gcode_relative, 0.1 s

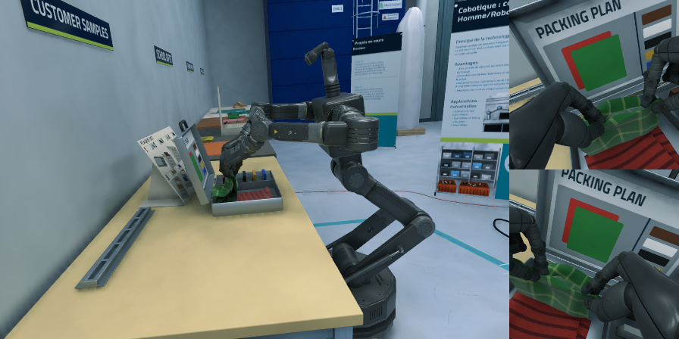R 503 248 928, 8 38 -92, 99 5 10, 0, tips 14 35 124, 26 47 125, 8 51 125, -11 43 56, -22 42 51. L 498 350 927, 12 -37 -92, -99 -6 -10, 0, tips 16 -39 124, 25 -50 126, 8 -51 124, -10 -43 56, -22 -42 51. Base. Camera 394 1469 1245, 1 -96 -26, -100 0 -7

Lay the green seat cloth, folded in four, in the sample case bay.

T1 G91 G1 X-13.0 Y-0.5 Z-9.4 A0.3 B0.7 C0.0 S0.0
T2 G91 G1 X-13.0 Y-0.7 Z-9.3 A0.0 B0.4 C0.1 S0.0
